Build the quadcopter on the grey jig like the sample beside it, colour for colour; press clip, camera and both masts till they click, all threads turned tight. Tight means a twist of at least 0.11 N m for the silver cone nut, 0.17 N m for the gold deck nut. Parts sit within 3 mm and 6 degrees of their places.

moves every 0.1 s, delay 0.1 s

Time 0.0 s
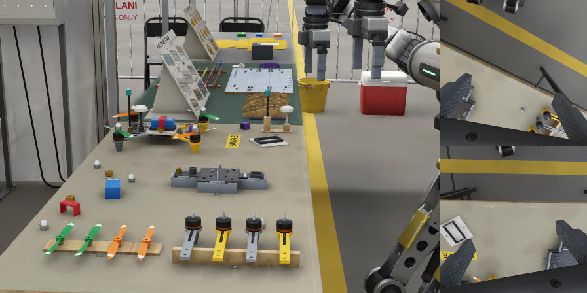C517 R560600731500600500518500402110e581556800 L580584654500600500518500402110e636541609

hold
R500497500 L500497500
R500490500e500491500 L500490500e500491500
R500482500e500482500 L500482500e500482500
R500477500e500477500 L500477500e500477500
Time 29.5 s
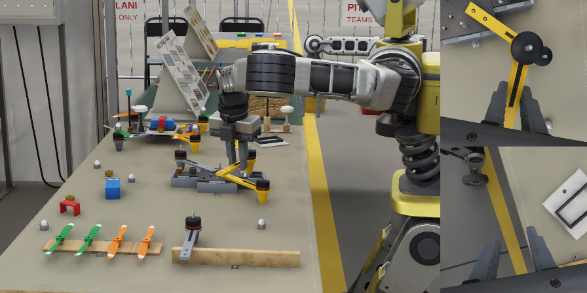C517 R565642785496598480401499515036e639589785 L509639652509598516587500450018e519568575

L509509561501512500500
L509510561501511499500
L509512560501511499500
L508514555501510500500
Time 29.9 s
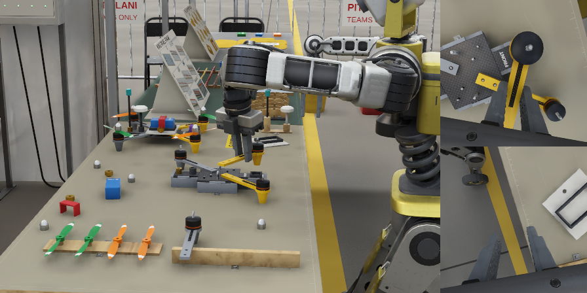C517 R565642785496598480401499515036e639589785 L513643682514598514576499434018e511573607

L506516548501509501500
L504514538501507500500e505510540
L503510528501505500500e505508529
L501505515501503501500
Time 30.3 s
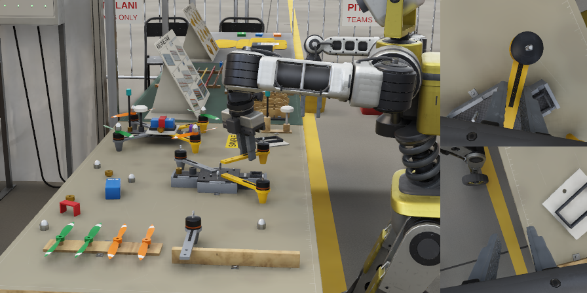C517 R565642785496598480401499515036e639589785 L516649699515598513568499426018e511577622

hold
hold
hold
hold
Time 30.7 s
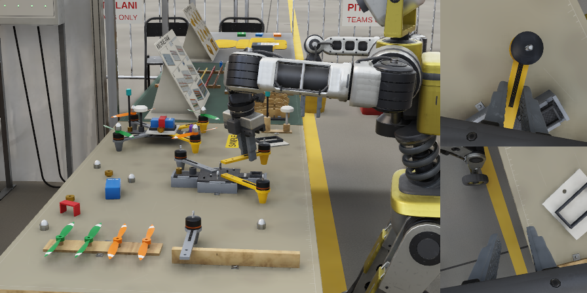C517 R565642785496598480401499515036e639589785 L516650703515598513566500425018e512578626

hold
L499500500
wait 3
L502505501
L503510502
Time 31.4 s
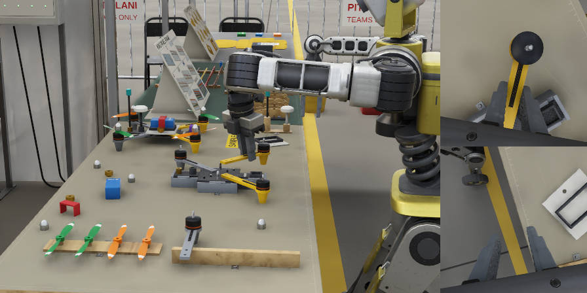C517 R565642785496598480401499515036e639589785 L516650703515598513566500425018e512578626

L502512502
L501511501
L501510500
L500508500
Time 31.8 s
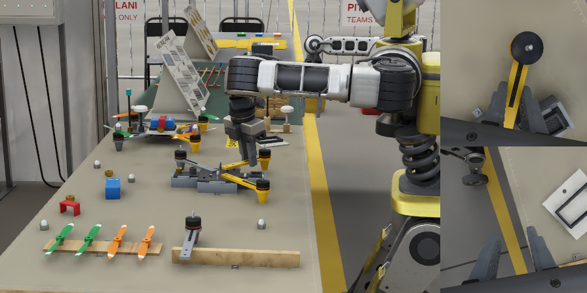C517 R565642785496598480401499515036e639589785 L517655704515598513566500424018e512581627

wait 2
L500501500
hold
L500501500500500500518
hold
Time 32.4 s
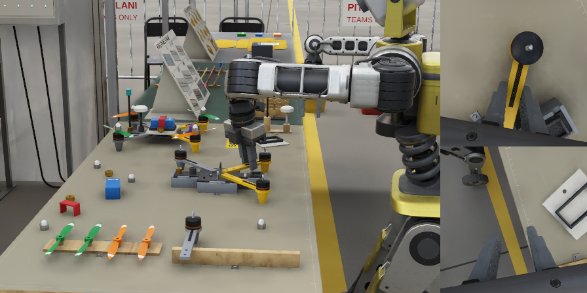C517 R565642785496598480401499515036e639589785 L517657704515598514566500425018e512582627

hold
hold
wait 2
L499487498500499500500
L498476492499498500500
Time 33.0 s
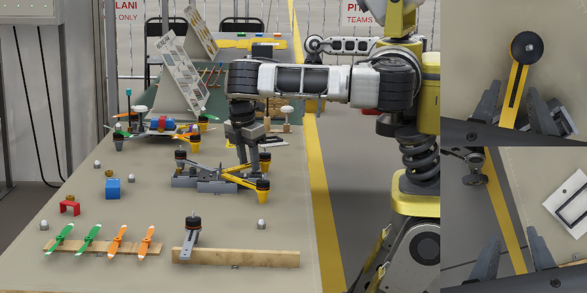C517 R565642785496598480401499515036e639589785 L517657704515598514566500425036e512582627

L492477474498495500500
L487486455497492500500
L483491442497490501500
L483494438497489501500e500484445
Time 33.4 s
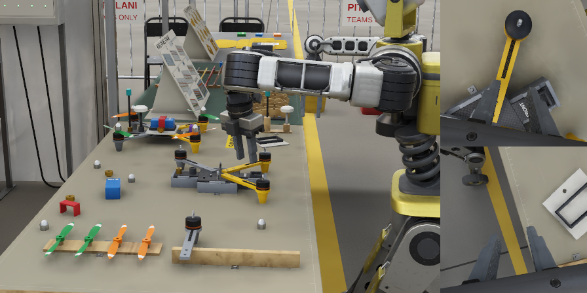C517 R565642785496598480401499515036e639589785 L514649693514598512571499429036e511576617

L483495438497489501500
L482495438496489501500
L482495437496489501500
L482495437496489501500
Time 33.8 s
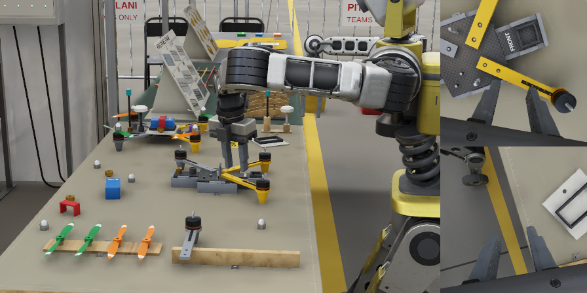C517 R565642785496598480401499515036e639589785 L505646663510599510583497444036e514570587

L482496437496489501500
L482495438497489501500e523497454
L482495437497488501500e525498458
L482495438497488501500e527501460
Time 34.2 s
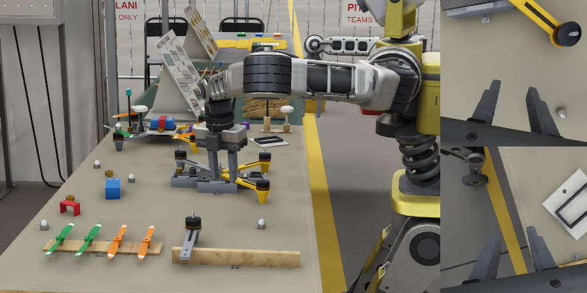C517 R565642785496598480401499515036e639589785 L498644636507600507591497459036e524569567

L482495438496489502500e528505463
L482495438496489502500e528504468
L482496438497489502500
L482497438498489502500
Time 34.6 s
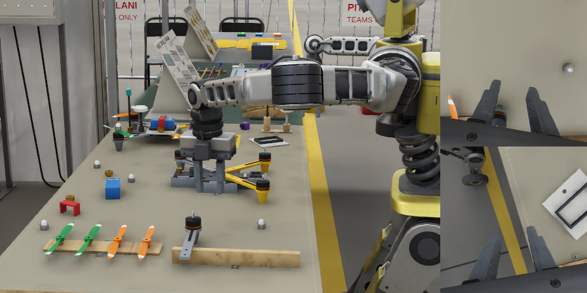C517 R565642785496598480401499515036e639589785 L492642613504600504596497473036e533571555

L484503443497489502500
L486509450497491502500
L489514462498493501500
L492514473499495501500
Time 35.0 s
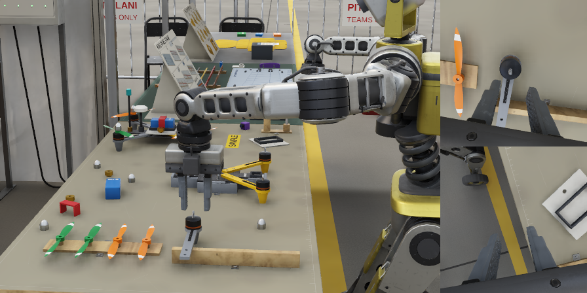C517 R565642785496598480401499515036e639589785 L485643588501600501599499488036e543575547

L496509486
L498503495
hold
hold
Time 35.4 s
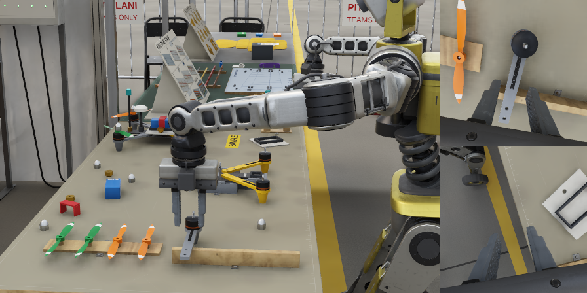C517 R565642785496598480401499515036e639589785 L483647580500600500600500493036e544576546

hold
hold
L501500501
L501500502
hold
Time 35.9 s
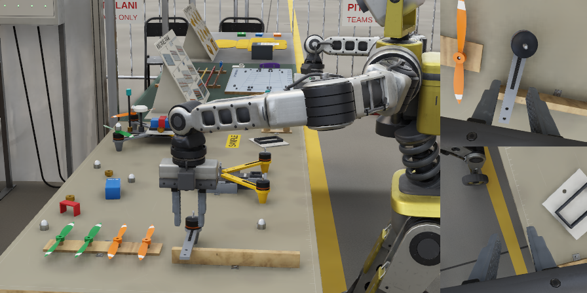C517 R565642785496598480401499515036e639589785 L483647581500600500600500492036e544576546

hold
hold
L500508500
L500516499
L500519499e496499503
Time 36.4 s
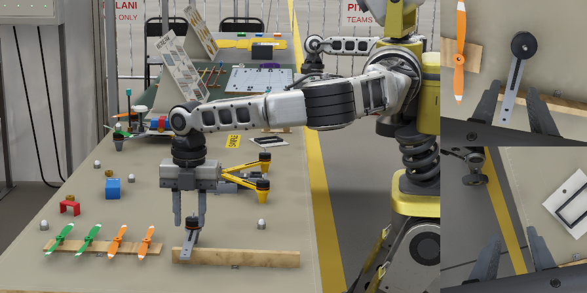C517 R565642785496598480401499515036e639589785 L483649581500600500600500492036e544577546

L500518500e497500502
L500515500e497502502
L500512500
L500506500
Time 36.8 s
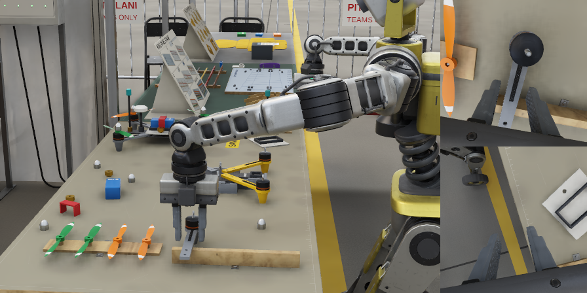C517 R565642785496598480401499515036e639589785 L483656581500600500600500492036e542577547

L500502500
hold
L500500500500499500464
hold
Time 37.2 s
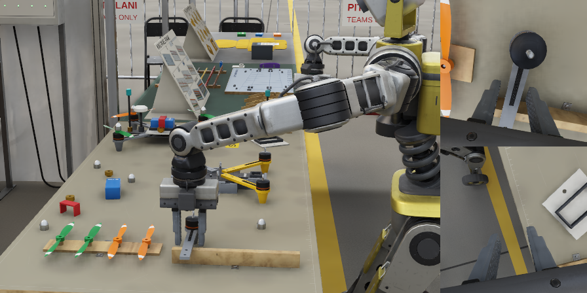C517 R565642785496598480401499515036e639589785 L483657581500600500600500492036e542578547

L500500500500500500500
hold
hold
hold
R489503501502494501500 L500489506500496500500
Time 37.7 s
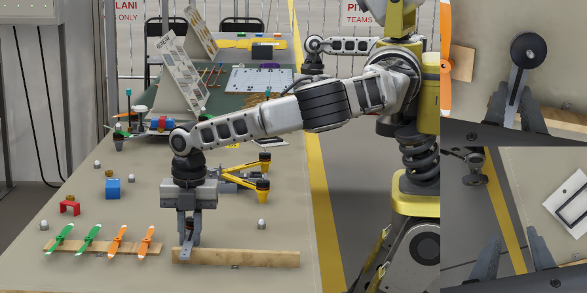C517 R565642785496598480401499515036e639589785 L483657581500600500600500493018e542578547

R476507502505488501540 L499479515500489500500
R462511503508482501540 L497482533500475500500
R454513504509478502540 L497491550500462500500
R453514504509476502530 L496496561500454500500
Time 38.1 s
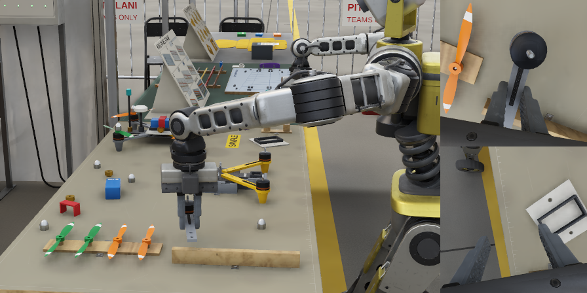C517 R551646786498599489401497490076e623582790 L482651594500600500596500527018e537575552

R456513504509477501500 L496496564501451500500e467489535
R463510503507481500500 L496497565501449500500e467488541
R472507502505486500500 L496497564500449500500
R486504501503493500500 L496497565500449500500
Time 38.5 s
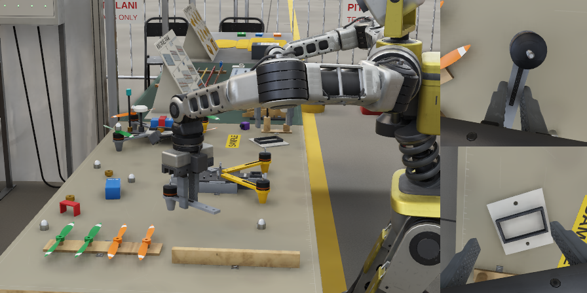C517 R535651787500600499408500462096e605578791 L480650622500600500553500585018e522571569

L496496565501449500500
R500500500 L496496565501449501500
L496496564500450501500
L497498559500454500500e488497555
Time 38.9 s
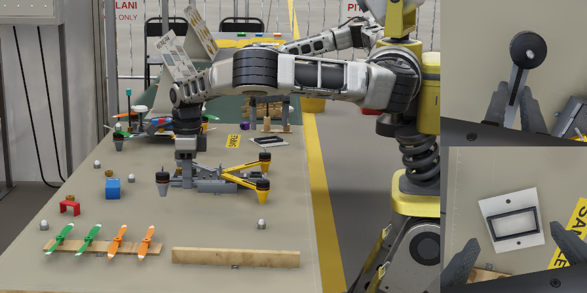C517 R534651787500600500408500460096e604578790 L478648646500600500491500600018e515570585

L497500553500458500500
L497504541500467501500
L498508529501477501500
L499507515501487500500
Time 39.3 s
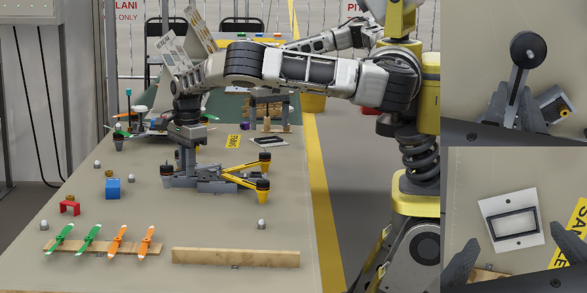C517 R534651787500600500408500460096e604578790 L477649667500600500440500580018e511570606

hold
hold
hold
hold
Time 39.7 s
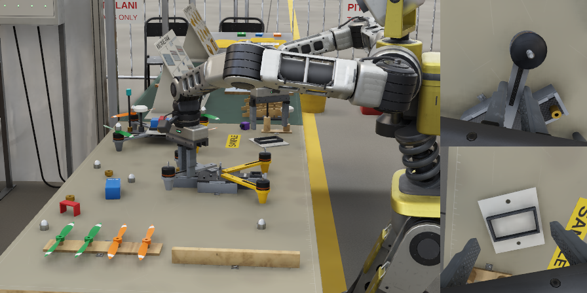C517 R534651787500600500408500460096e604578790 L477651669500600500434500575018e511572610

hold
L499500499
hold
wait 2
R500507500 L500505500
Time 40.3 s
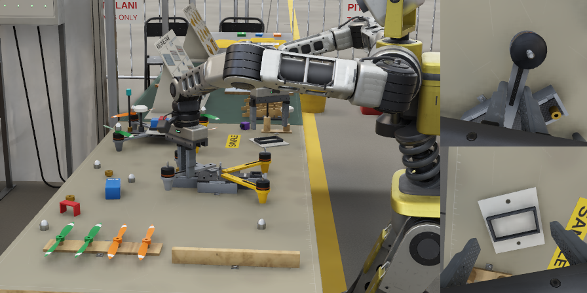C517 R534651787500600500408500460096e604578790 L477651669500600500434500575018e511572610

R500515500 L500510499499500501500
R500520500 L500513499
R500519500e493500499 L500512500
R500516500 L500510500
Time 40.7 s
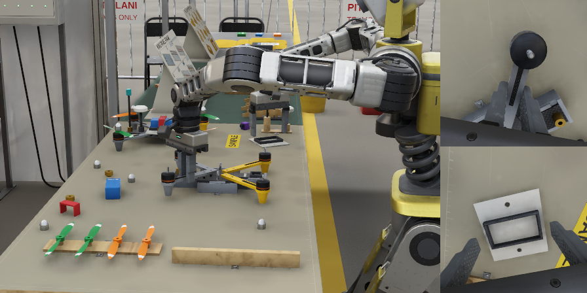C517 R534658787500600500408500460096e602579790 L477655669500600499434500575018e510574611

R499511501 L500507500
hold
R500501500 L500501500
hold
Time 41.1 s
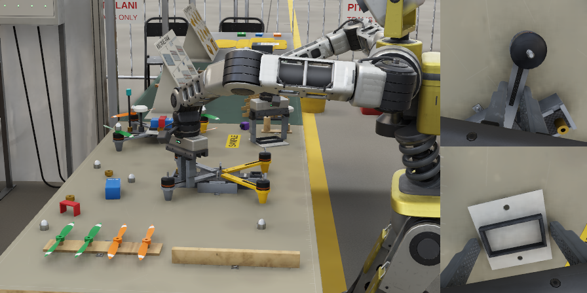C517 R534661787500600500408500460096e601579790 L477657669500600500434500575018e510575611

R500500500500500500460
R500500500500500500460
R500500500500500500460
R500500500500500500490
R500500500500499500490
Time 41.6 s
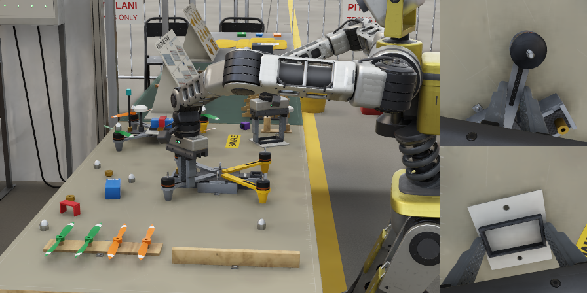C517 R534661787500600500408500460079e601579790 L477657669500600500434500575018e510575611

R500500500500500500490
R500500500500500500500
hold
hold
hold
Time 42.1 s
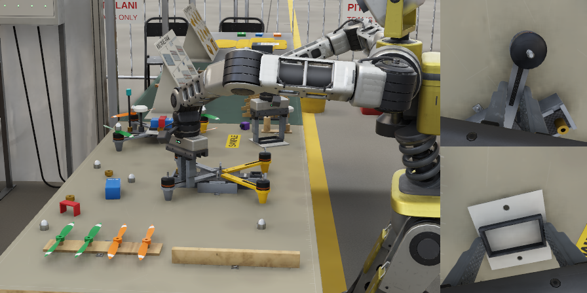C517 R534661787500600500408500460079e601579790 L477657669500600500434500575018e510575611

hold
L500501500500500500518
hold
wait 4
R498491493500501500500 L500487499
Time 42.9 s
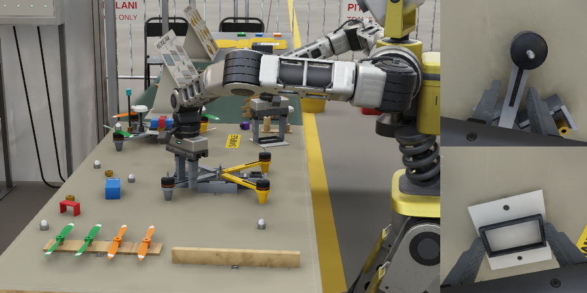C517 R534661787500600500408500460079e601579790 L477657669500600500434500575036e510575611

R495482485500502500500 L499474496
R489480471500504500500 L496465483
R483484457500506500500 L493465467
R480486448500507500500 L490471454
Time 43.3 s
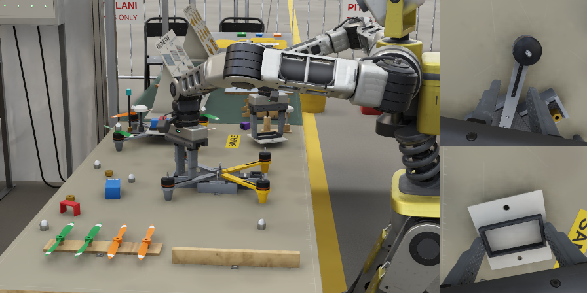C517 R531656781500600500407500463079e599578790 L476648666499600500434500575036e511570607

R480486445500507500500e467489491 L489479447
R480486445500507500500e464487488 L489485447
R479486445499507500500e462489485 L490489452
R479486446499508500500e462489482 L492492460
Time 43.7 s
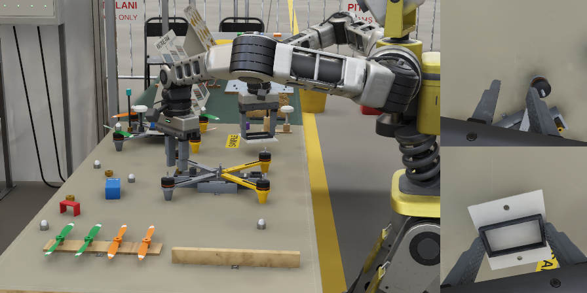C517 R523650758500600501404500473079e586573786 L472638645499600500434500575036e514565589

R479486445500508500500 L494494471
R479488445500508501500 L497497484
R479492445499507501500
R479496445499507500500
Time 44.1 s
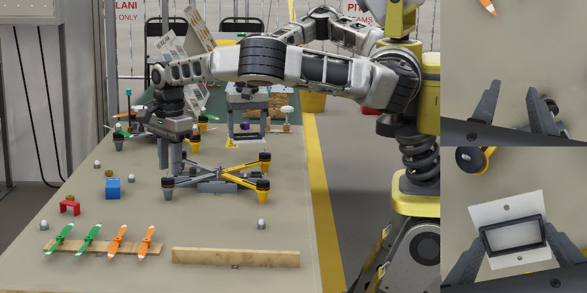C517 R514644734500600501401500484079e569569777 L469635632500600500434500575036e518564580

R479499444500508500500e461497462
R479501444500508500500e464497459
R479501444500508501500
R481501448499507501500
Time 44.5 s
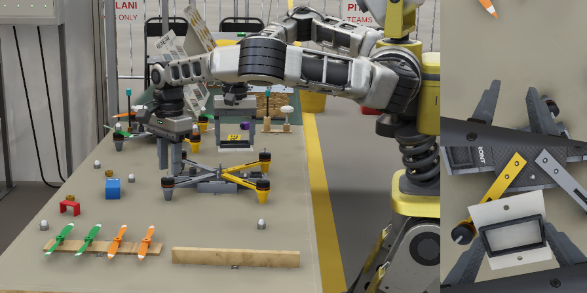C517 R505643710500600501400500495079e552568760 L469635632500600500434500575036e518564581

R483502454499506500500
R486502464500505500500
R490502473500503501500
R494500485500502501500
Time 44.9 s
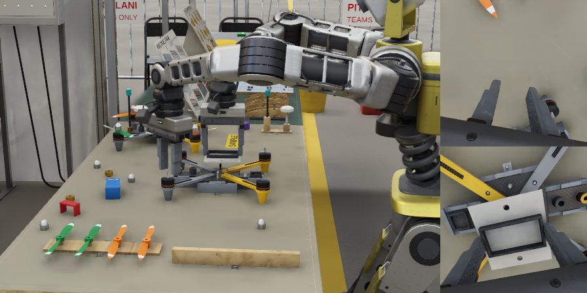C517 R498644689500600501400500506079e541571741 L469635632500600500434500575036e518564581

hold
R500500500
hold
R500501500
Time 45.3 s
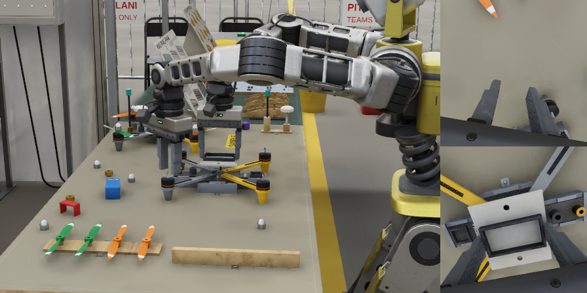C517 R497644686499600501400499507079e541571740 L469635632500600500434500575036e518564581

R499504500
R499508500
R500510500
R500510500
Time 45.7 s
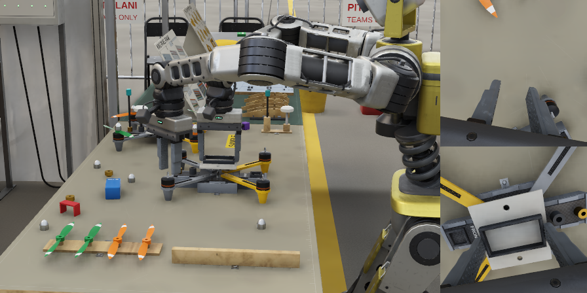C517 R496646686499600500400499507079e541572740 L469635632500600500434500575036e518564581

R500507500
R500505500
R500503500
hold
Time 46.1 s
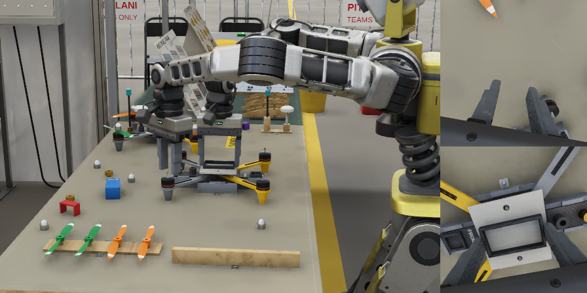C517 R496649686499600501400499507079e540574739 L469635632500600500434500575036e518564581

hold
R500503500
R500506500
R500507500
R500506500
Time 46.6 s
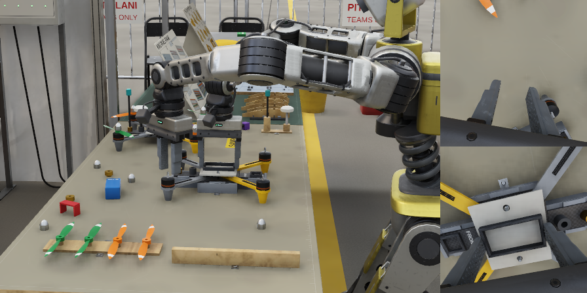C517 R496651686499600501400499507079e540575739 L469635632500600500434500575036e518564581

hold
hold
R500501500500500500517
hold
